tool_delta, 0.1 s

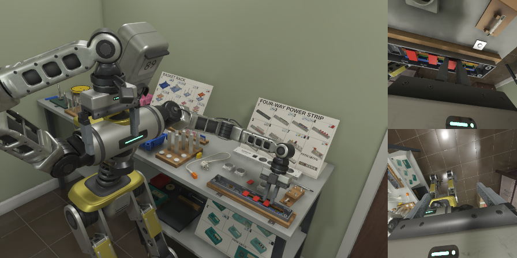R -166 322 569, 0 100 0, -64 0 -77, 110. L 340 749 893, -21 94 -27, 79 0 -61, 19. Base. Camera 793, 2 45 89, 100 -5 0

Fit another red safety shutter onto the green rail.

L502500505500500500481 B500500500
